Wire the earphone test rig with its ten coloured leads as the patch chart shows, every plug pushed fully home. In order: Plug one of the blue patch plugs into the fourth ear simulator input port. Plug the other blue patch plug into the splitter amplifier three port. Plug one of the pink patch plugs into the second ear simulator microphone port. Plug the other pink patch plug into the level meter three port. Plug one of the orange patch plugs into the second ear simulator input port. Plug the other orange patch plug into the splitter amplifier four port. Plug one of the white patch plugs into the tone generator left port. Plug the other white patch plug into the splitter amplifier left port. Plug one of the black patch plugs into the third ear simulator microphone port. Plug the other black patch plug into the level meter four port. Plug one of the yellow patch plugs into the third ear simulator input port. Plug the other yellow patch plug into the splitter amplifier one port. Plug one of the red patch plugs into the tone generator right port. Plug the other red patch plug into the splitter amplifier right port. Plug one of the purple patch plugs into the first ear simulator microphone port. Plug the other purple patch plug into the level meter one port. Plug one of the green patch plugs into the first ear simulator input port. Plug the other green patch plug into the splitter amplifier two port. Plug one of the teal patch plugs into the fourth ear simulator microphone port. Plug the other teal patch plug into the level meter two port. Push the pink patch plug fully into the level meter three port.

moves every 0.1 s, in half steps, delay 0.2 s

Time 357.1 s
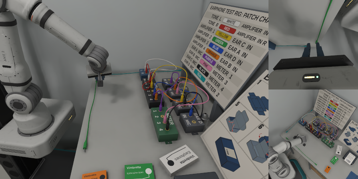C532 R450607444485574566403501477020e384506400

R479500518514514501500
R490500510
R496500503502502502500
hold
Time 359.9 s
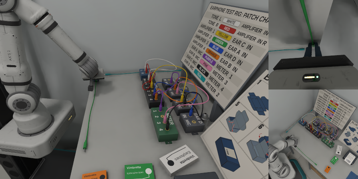C532 R441621465492570571401499489010e390507405

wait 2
R510486500493498497500
R516464501489494496500
R516448499483486497500
R520446496475480497500
R531452494471476495500
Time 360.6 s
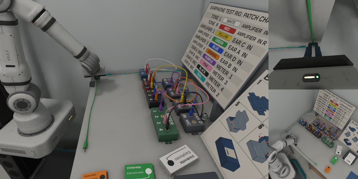C532 R443614465490575565401500484010e385506403

R540458495470476493500
R548466493472478491500
R552470494473476489500
R556474494473476489500
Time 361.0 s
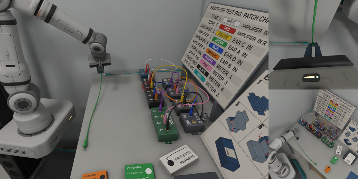C532 R450606464484587547405500469010e385506404

R558474493473478489500
R558474493473478487500
R556474494473476485500
R556474494475476484500
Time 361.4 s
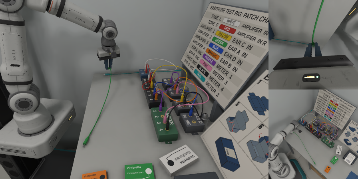C532 R464599462487596524413500451010e394508409

R556474494476476482500
R556474494476476482500
R556474494476476480500
R556474494478476480500
